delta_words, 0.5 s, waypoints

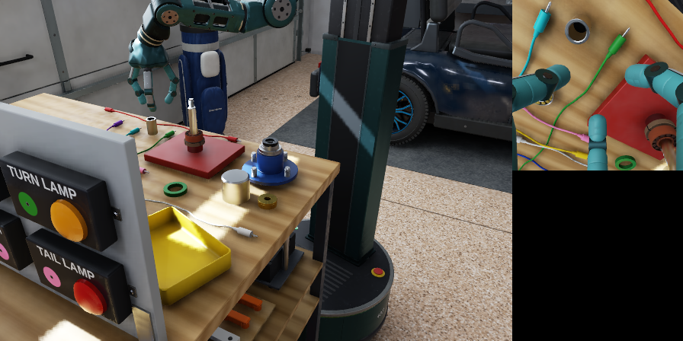R -264 359 1017, 0 100 0, 91 1 -43, 56, tips 0 -36 153, 32 18 153, -31 18 152. Base. Camera 1308, 0 49 87, 100 0 0

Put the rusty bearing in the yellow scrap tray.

R right 113 up 71 near 108 ccw 19 open 1t500500500i500500500m499500500 B500500500
